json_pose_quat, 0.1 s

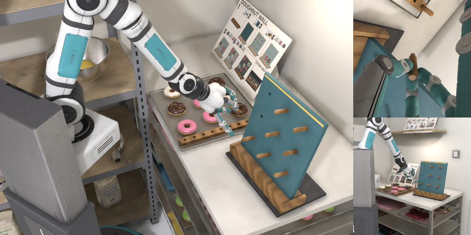R 473 -355 193, 60 -41 -68, 34 -64 69, 8, tips 0 -12 146, 97 -32 142, 7 10 146, -7 9 146, -89 -29 145. Base. Camera -563 -835 1146, 62 43 -66, 54 -84 -3
{"arm": {"position": [0.473, -0.355, 0.193], "rotation": [0.313, 0.873, 0.284, 0.244], "gripper": 0.008, "thumb": [0.000, -0.012, 0.146], "index": [0.097, -0.032, 0.142], "middle": [0.007, 0.010, 0.146], "ring": [-0.007, 0.009, 0.146], "little": [-0.089, -0.029, 0.145]}, "base": [0.000, 0.000, 0.000]}

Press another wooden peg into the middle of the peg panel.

{"arm": {"position": [0.452, -0.370, 0.202], "rotation": [0.367, 0.830, 0.322, 0.269], "gripper": 0.000, "thumb": [0.000, 0.011, 0.130], "index": [0.101, -0.033, 0.140], "middle": [-0.005, -0.007, 0.133], "ring": [0.006, -0.008, 0.132]}}
